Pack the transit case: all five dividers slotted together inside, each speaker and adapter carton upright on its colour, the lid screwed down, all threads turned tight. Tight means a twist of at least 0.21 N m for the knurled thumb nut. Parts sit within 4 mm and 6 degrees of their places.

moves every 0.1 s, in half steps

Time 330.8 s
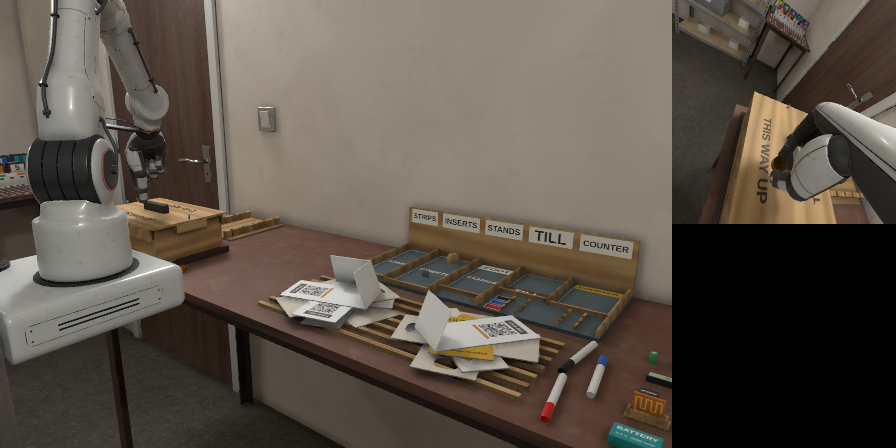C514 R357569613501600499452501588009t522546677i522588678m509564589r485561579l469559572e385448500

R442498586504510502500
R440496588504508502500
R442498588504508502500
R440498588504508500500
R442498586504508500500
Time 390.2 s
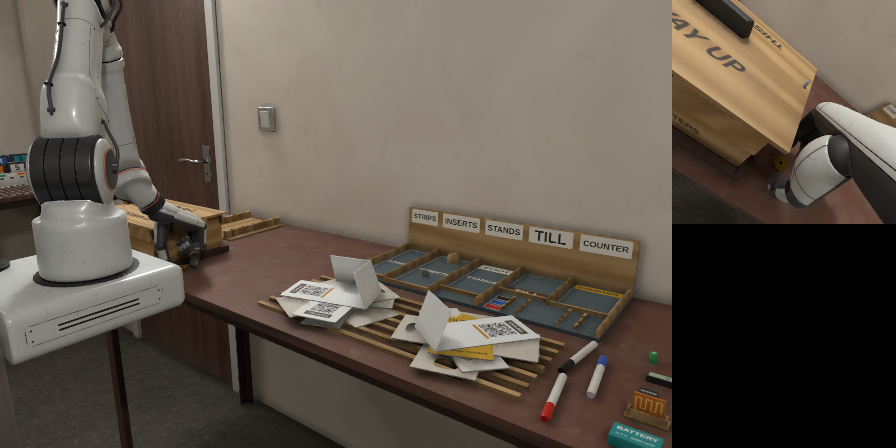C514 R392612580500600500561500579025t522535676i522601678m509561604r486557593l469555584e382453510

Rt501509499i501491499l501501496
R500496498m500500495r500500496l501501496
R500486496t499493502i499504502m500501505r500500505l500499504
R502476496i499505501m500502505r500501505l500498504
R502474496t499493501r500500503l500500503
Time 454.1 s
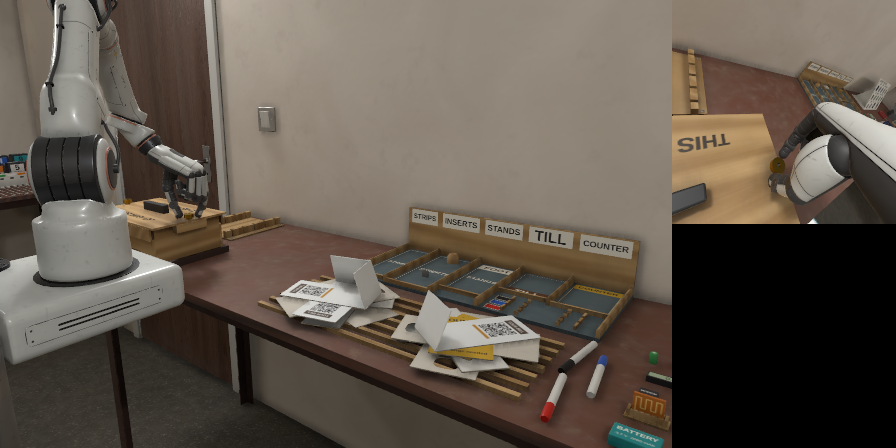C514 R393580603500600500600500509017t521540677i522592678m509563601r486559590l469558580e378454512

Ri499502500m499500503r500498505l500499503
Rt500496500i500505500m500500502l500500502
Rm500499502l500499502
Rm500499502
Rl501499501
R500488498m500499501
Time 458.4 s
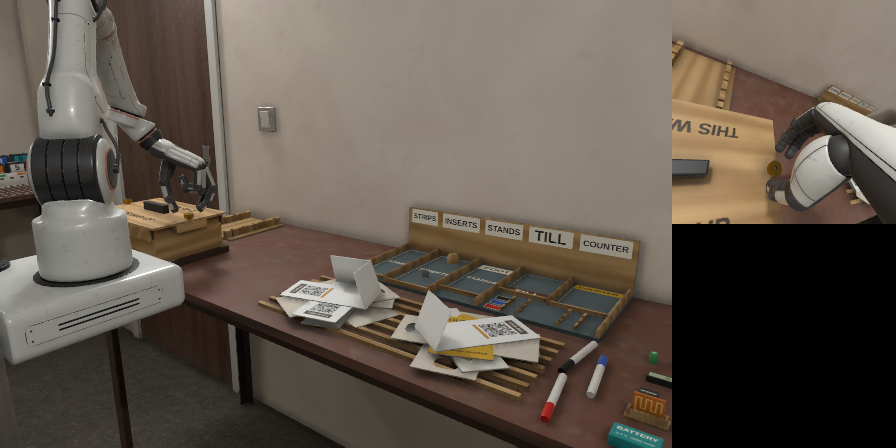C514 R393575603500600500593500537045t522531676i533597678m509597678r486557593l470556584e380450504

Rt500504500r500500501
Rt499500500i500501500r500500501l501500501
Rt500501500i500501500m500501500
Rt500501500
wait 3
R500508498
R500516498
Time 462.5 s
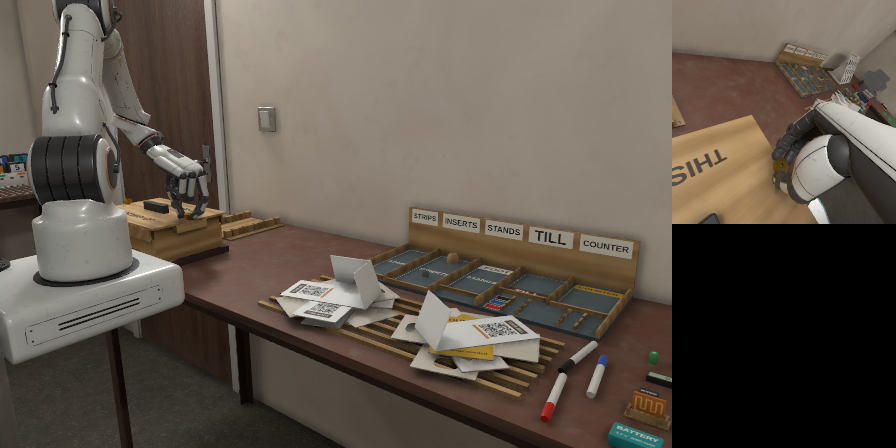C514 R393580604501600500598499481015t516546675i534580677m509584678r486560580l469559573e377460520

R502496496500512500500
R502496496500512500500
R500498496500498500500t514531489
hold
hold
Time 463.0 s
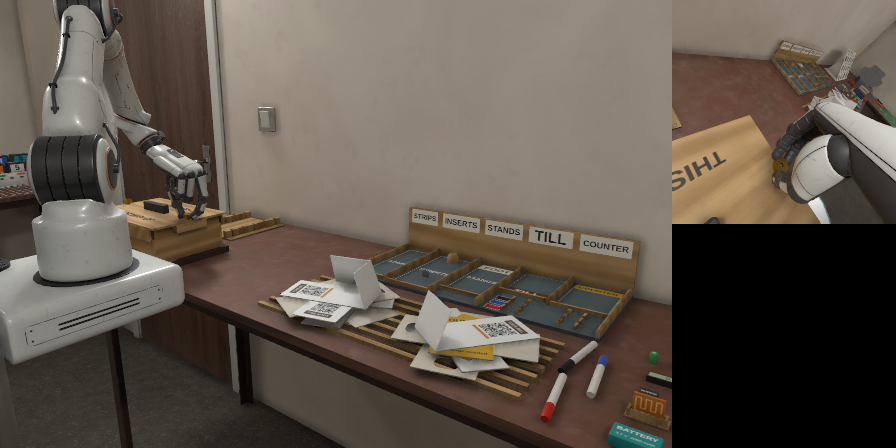C514 R393580604501600500598499478015t518546676i534580677m509584678r485561580l469559573e377460520

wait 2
R502496498t511523493i497490497m499488495
Rt504508498i499497499m500496498
Rt500499500i500501500m500501500
R500496498t500499500m500501500
Rt501499500i500502500m500501500
R500496498t501499500i500502500m500502500
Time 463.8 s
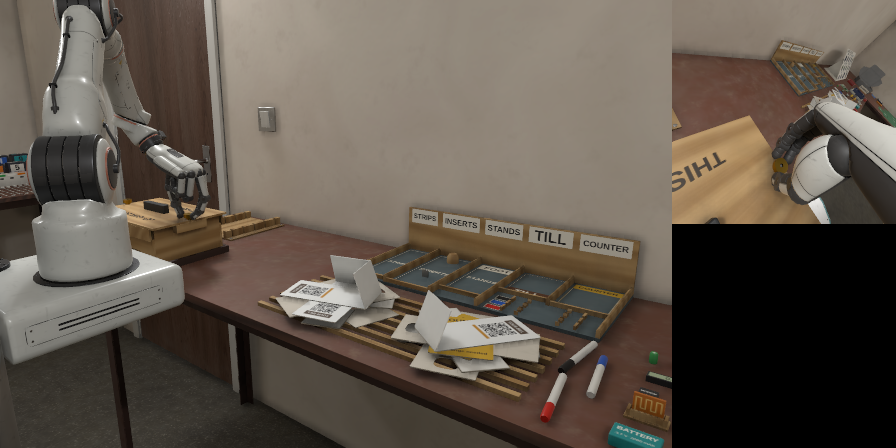C514 R393580604501600500598499478020t517543676i535583678m509586678r485561580l469559573e377460520

R500486496t501495500i500507500m500506500r500499502l500499502
R500476496t502489500i500514499m500513499r501496504l501498505
R500470498t503492501i499514500m500510500r500498508l500499504
R500470498t502497501i499508501m500505500r500499506l501498507
R502480498r500500504
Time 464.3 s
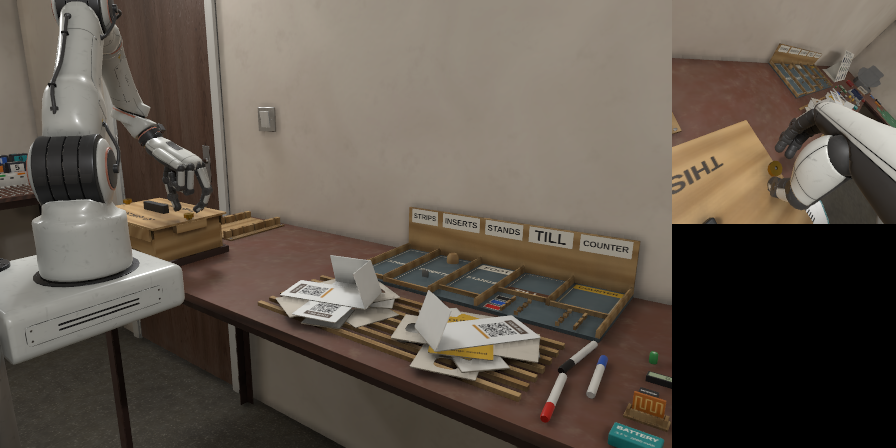C514 R393574604501600500597499478043t520534677i534598678m509599678r486558587l469557578e377458518

Rt501501500r500500503l501499505
Rr500500503
Rr500500503l501500502
Rr500500503l501500502
Rr500500503
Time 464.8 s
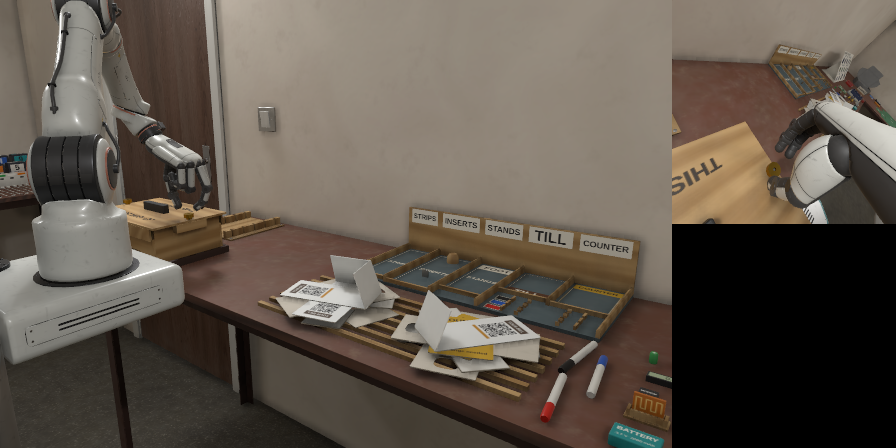C514 R393574604501600500597499478042t521535677i534598678m509599678r486557592l470556584e377458518

R498492498500498500500
R494482502500492500500
R486480508500484500500
R478488516500474500500
R472494520502468500500
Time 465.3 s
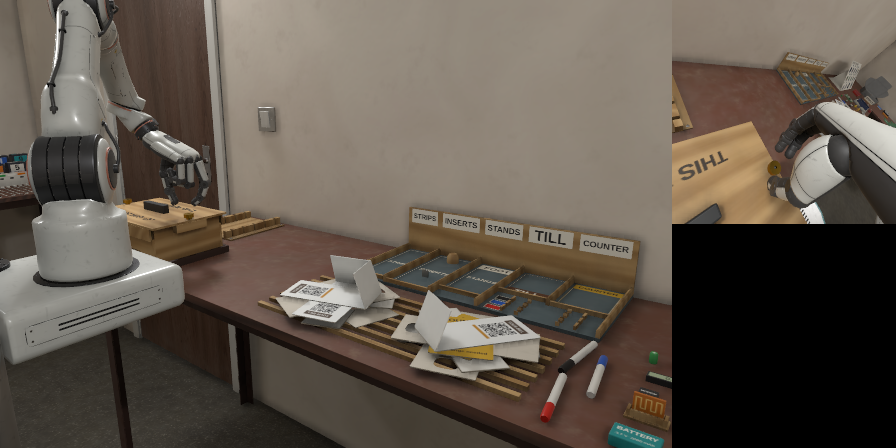C514 R390571606501600499599499490042t521535677i534598678m509599678r486557594l470556585e377457516

R472496522502464500500
R472498522500464500500
R470498522500464500500
R470498522502464500500
R470498522502464502500
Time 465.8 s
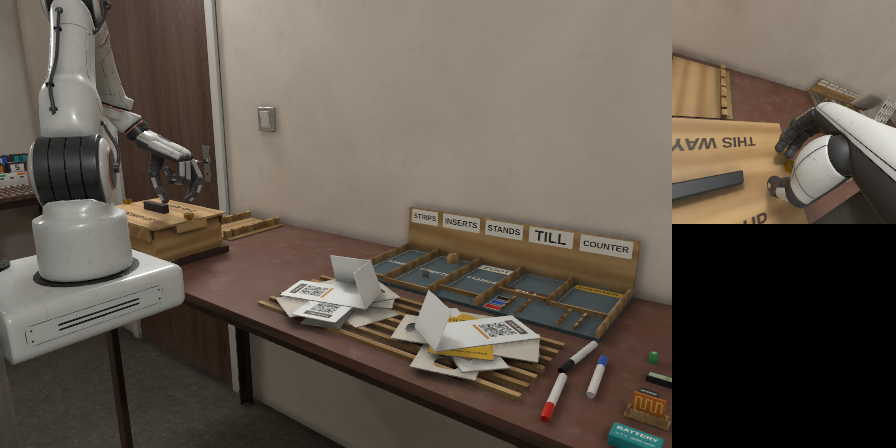C514 R382571613501600499597499524042t521535677i534598678m509599678r486557594l470556585e375456513

R470498522502464502500
R470496522502466500500
R472496522502466500500
R472498522502464502500
R470498522502462502500
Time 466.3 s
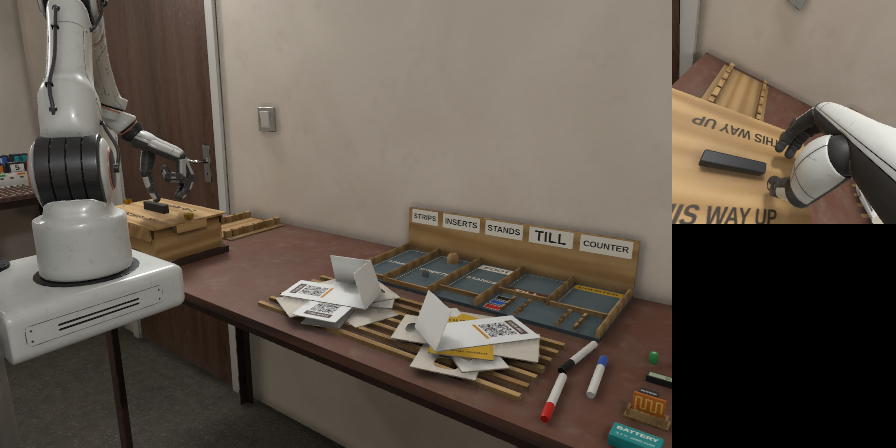C514 R373571620501600500583499555042t521535677i534598678m509599678r486557594l470556585e374455511

R470496522502464502500
R470496522502464502500
R472498522502464502500
R472498522502464500500
R472496524502464500500
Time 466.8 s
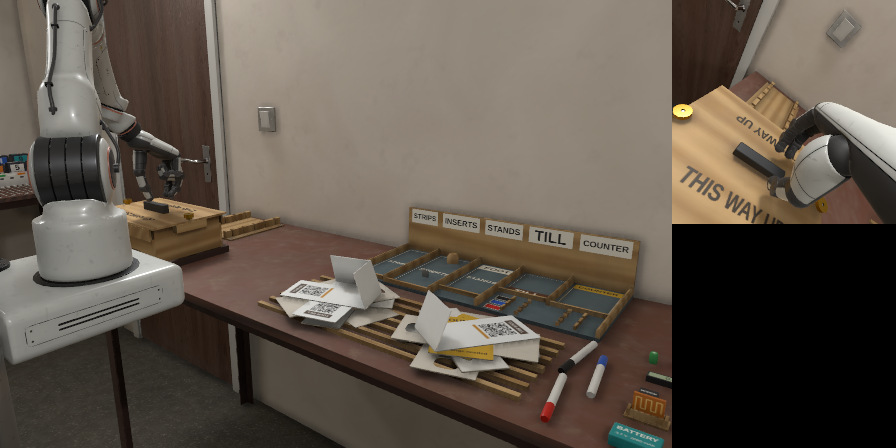C514 R365571626501600500559499581042t521535677i534598678m509599678r486557594l470556585e375454511

R470496524502464502500
R472496524500464502500
R472498524500464502500
R472498522502464502500
R470498522502464502500
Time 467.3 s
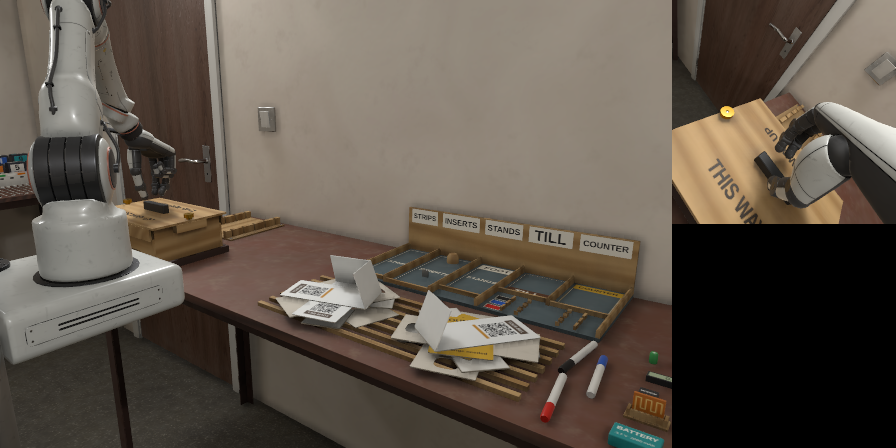C514 R356571633501600500528500596042t521535677i534598678m509598678r486557594l470556585e375455513

R470496524502464502500
R472496524500464502500
R472498524500464502500
R472498524502466504500
R472496524502464504500
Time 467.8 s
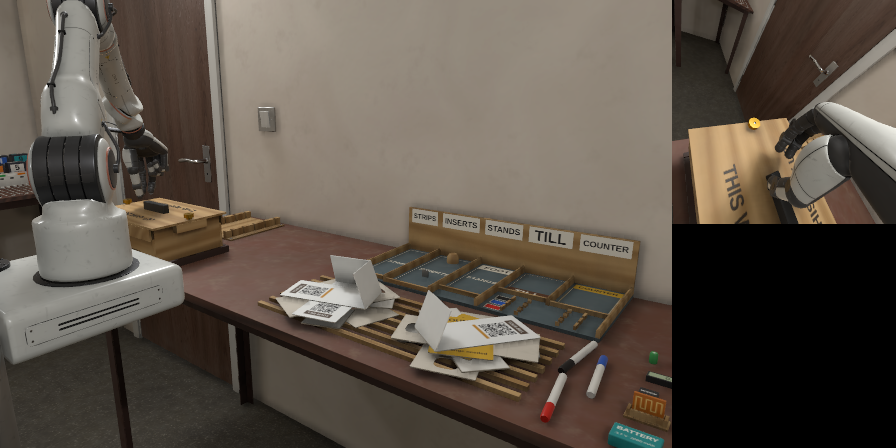C514 R347571640501600500493500600042t521535677i534598678m509599678r486557594l470556585e376458518

R472496522500464502500
R472496524500464502500
R472498522500466502500
R470498524502464504500
R470498524502464504500
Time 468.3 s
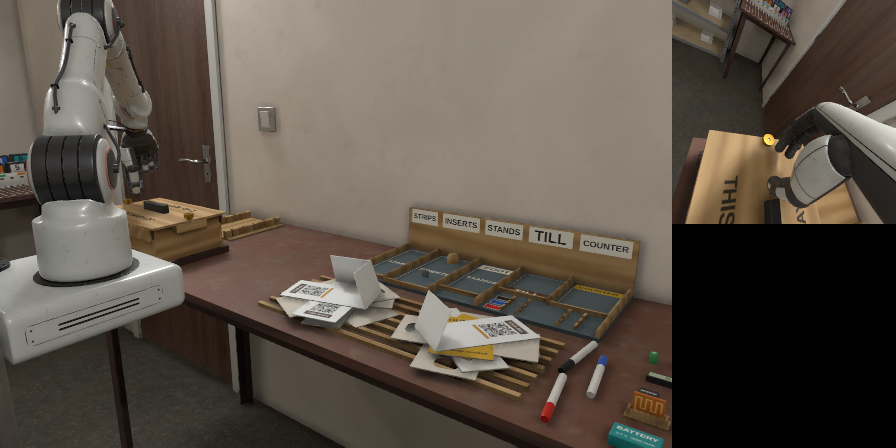C514 R339571647502600500460501592042t521535677i534598678m509598678r486557594l470556585e376465525

R470498524500464504500
R470496522500464504500
R470496522500464502500
R470498522500464502500
R470500520500466504500
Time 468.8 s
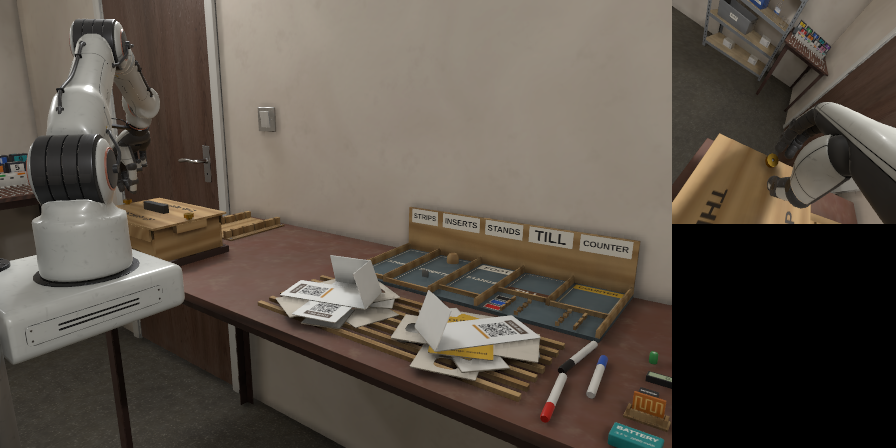C514 R331571654502600500431501572042t521535677i534598678m509599678r486557594l470556585e375476536

R478508516500474504500
R488520508500486502500
R494522502500494502500
R498512498
hold
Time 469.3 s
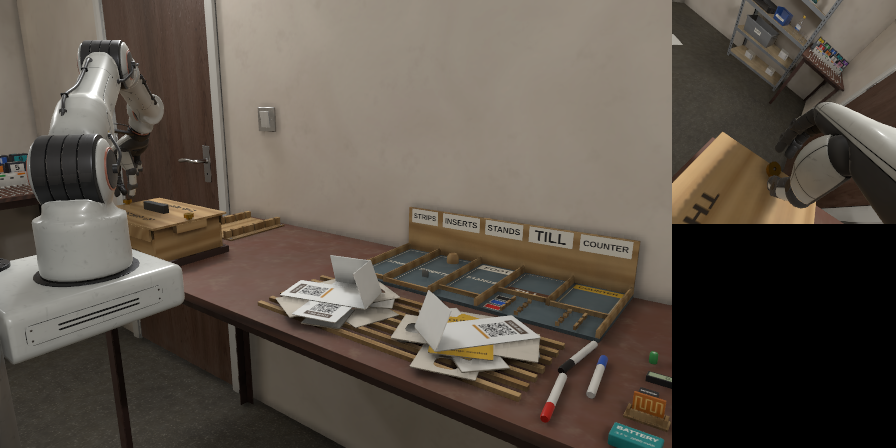C514 R327575657501600500421500562042t521535677i534598678m509598678r486557594l470556585e375484541

hold
hold
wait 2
R498496496
hold
hold
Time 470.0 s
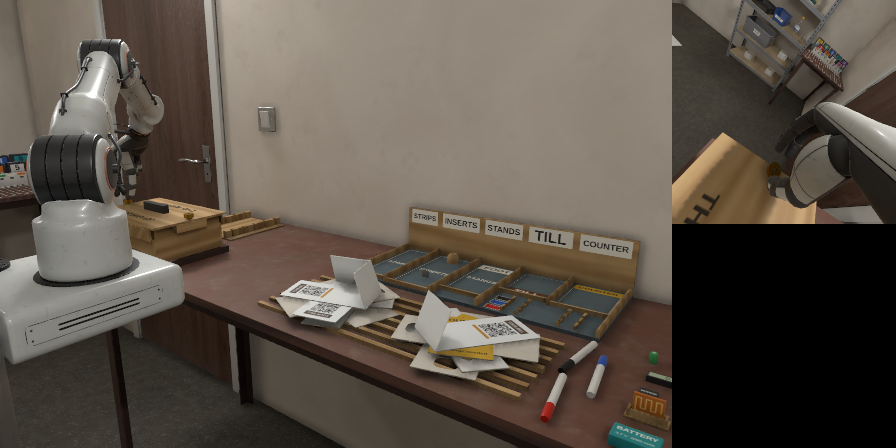C514 R327575657500600500422500562042t521535677i534598678m509598678r486557594l470556585e375484541

hold
R502508496
R502518496
R502522496
R502518496
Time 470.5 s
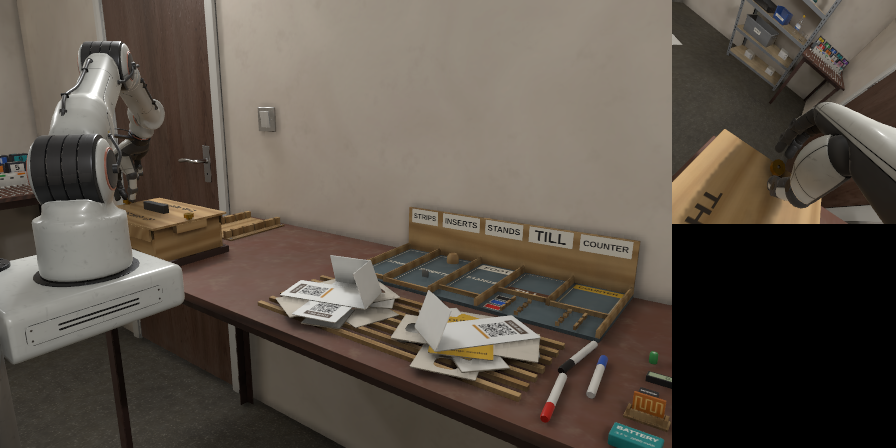C514 R328579656500600500422500562042t521535677i534598678m509598678r486557594l470556585e375485542

R502510496
hold
hold
R500498498t500503500i500496500m500497500
R500500498t500506500i500494500m500495500
R500500496500498500500i500494500m500495500
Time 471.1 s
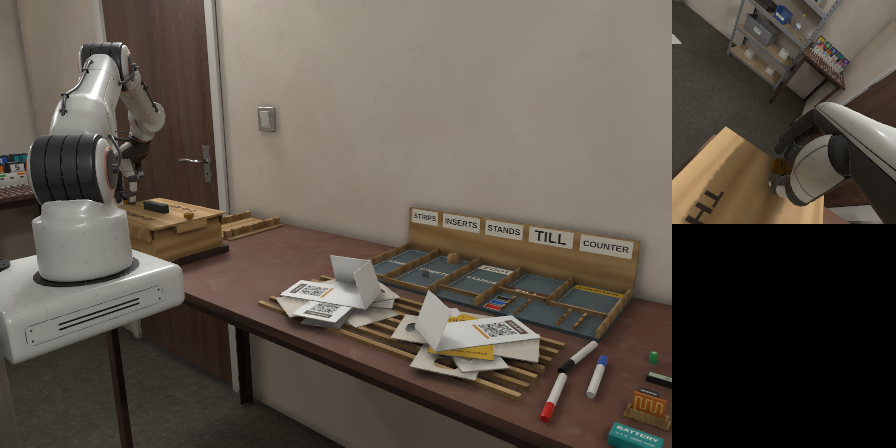C514 R328580656500600500422500562034t521539677i534593678m509595678r486557594l470556585e375485542

Rt500505500i500493500m500495500
Rt500505500i500494500m500495500
Ri500493500m500495500
Rt500505500i500493500m500495500
Rt500500499i500493500m500495500
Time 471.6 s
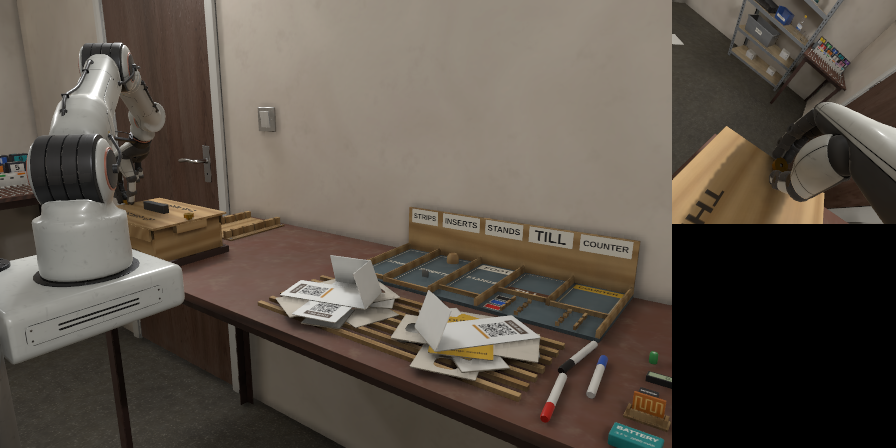C514 R328580656500600500421500561020t522544677i534583679m509588678r486557594l470556585e375485542

Rt500499500m500499500
Rt501513496i499494497m500495497r500500498l500500498
Rt502526492i498489495m499490495r500500496l500500496
Rt503530490i497487494m499488494r500500496l501500496
R500496498502502500500i497487495m499488495r500500496l501501496
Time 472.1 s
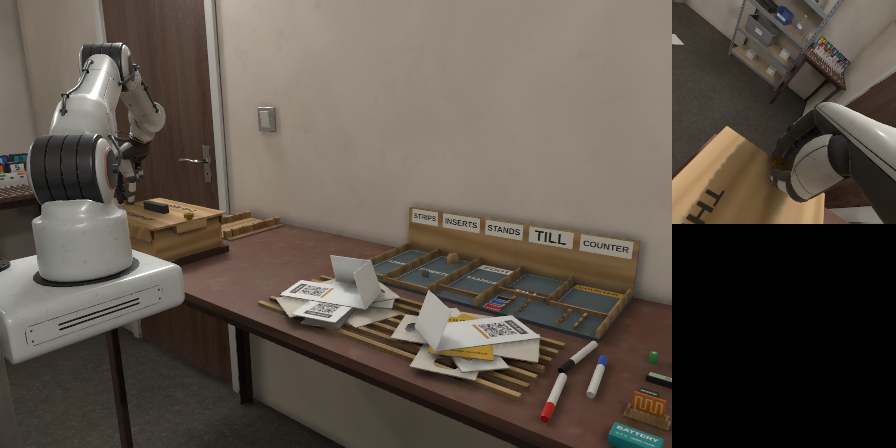C514 R328580656500600500421500562016t522546676i534581678m509586677r486557590l470556581e375485542

R500494498502514500500r500500496l501501496
R500494498500526502500t503530490i497486495m499487495r500501496
R498494500500532502500t504531489i497485495m500486494r500501496l500501497
R498494500502534500500m500486494r500501496l500501497
R500494500502534498500r500501496l500501497
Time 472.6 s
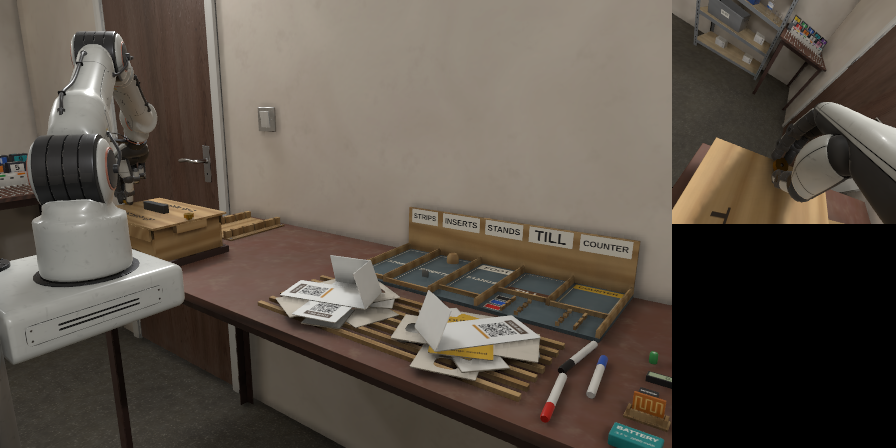C514 R328580656499600500439499580015t518547676i535580678m509586677r486558583l470558575e373480538

R500496500502534498500
R500496500502534500500t509531489r499501497l500501498
R502496500500532500500
R502496502500532498500t511532489r499502498l500501498
R502496502502534498500
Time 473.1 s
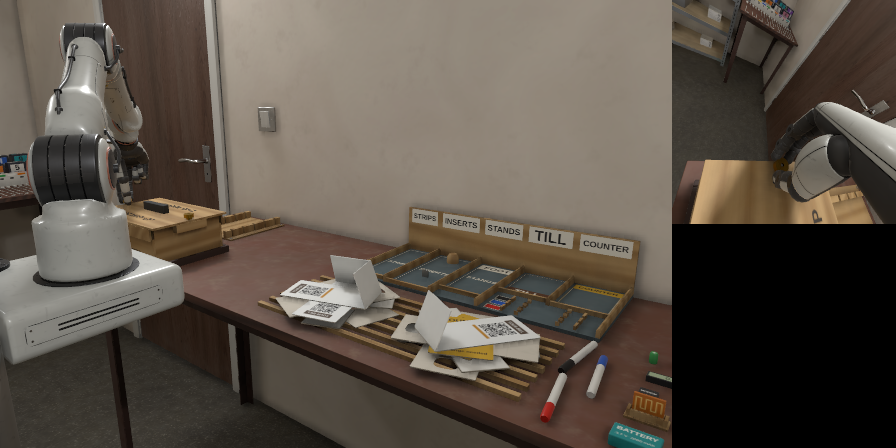C514 R327580656499600500467500594015t517547676i535579678m509586677r486560580l469559572e370476535

R502496500502534498500
R502496500500534498500t512532488r500501500
R502496502500534500500
R502496502502534500500t514532488i496487494m499484493
R502496502500534498500
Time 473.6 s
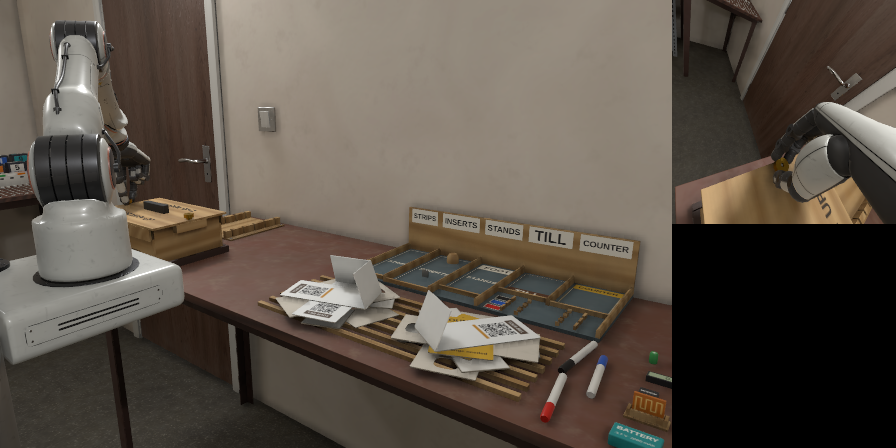C514 R327580656499600500496500600014t515547676i535579677m509587678r486561580l469559572e366475533

R504496502500534498500t516532488
R504496502500536498500
R504494502500534498500
R504494502502528498500
R502498498500496500500t518532488
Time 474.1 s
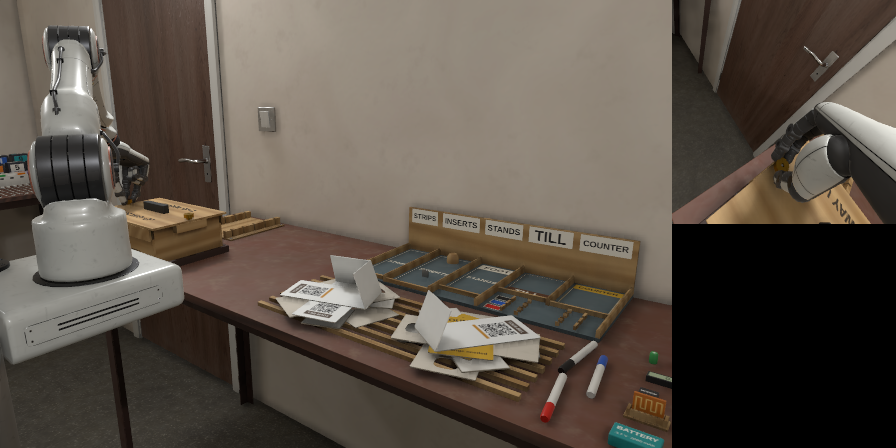C514 R327580657499600501521500598014t515547676i534578677m510587678r486561580l469559572e362477533

hold
Rt519532488
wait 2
Rt515526491i497489496m499487494
R502496498t506510498i499496499m499495498
Rt500499500i500501500m500501500
Rt500499500i500501500
R502496498t501498500i500502500m500501500
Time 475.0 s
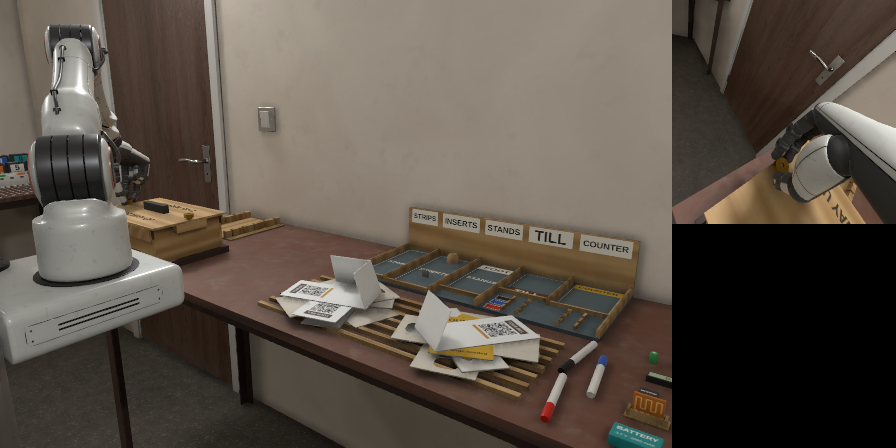C514 R327580657499600500515500599019t515545676i535581678m509589678r486561580l469559572e363477533

R502494498t501498500i500502500m500502500
R502480498t502496500i500506500m500505500r500499501l500499501
R502462498t504491500i501514500m500510500r500499502l501498505
R500434496t504487500i498521500m500514500r500497509l501498504
R500414496t503485500i498520500m500516500r500498506l501498508
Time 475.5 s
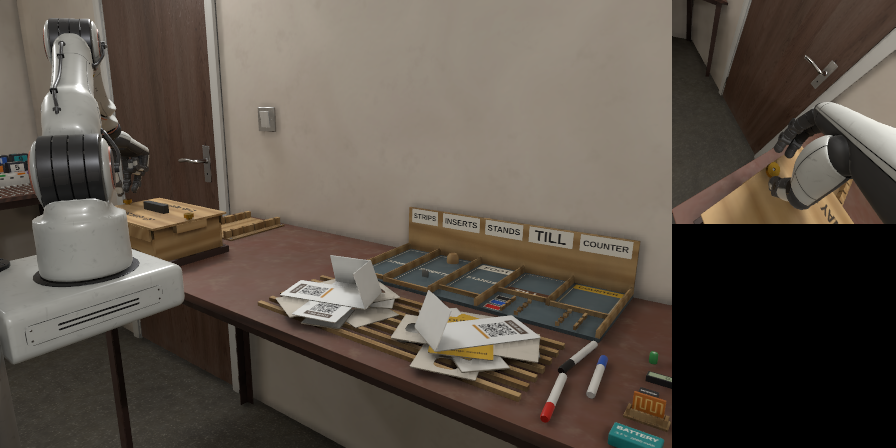C514 R327570657499600500516500599047t519533676i534600678m509602678r486558586l469557576e363474531

R500400498t502484500i498517500m500516500r500499504l500499505
R500400496t501483500i500515500m500516500r500500503
R500416496t501483500i500516500m500517500l501500502
R500432498t501483500i500517500m500517500r500500503l501500502
R502464498t500487500i500513500m500512500r500500503l501500502
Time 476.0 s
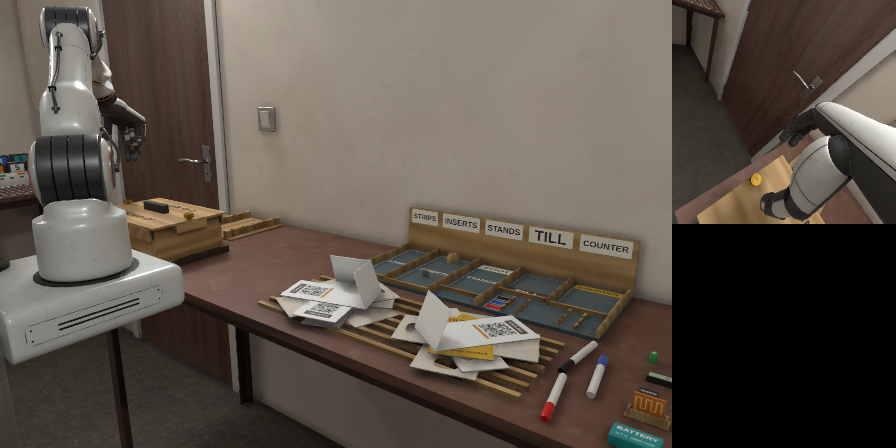C514 R327548657499600500516500599102t521506676i534628678m509630678r486558591l469556582e365469527

R502488498m499505500r500500503l500500502
Rt500497500r500500503
Rl501499501
R500498496
hold
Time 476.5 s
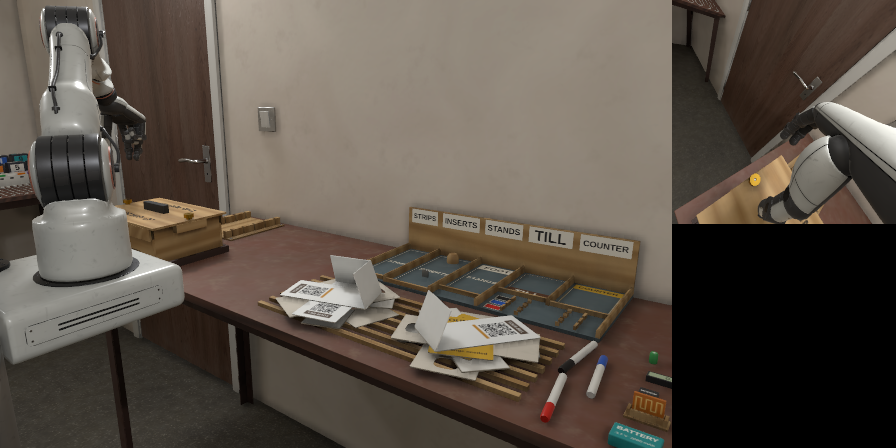C514 R327548657499600500516500599110t521501676i534632678m509633678r486557594l470555584e365469527

hold
hold
hold
hold
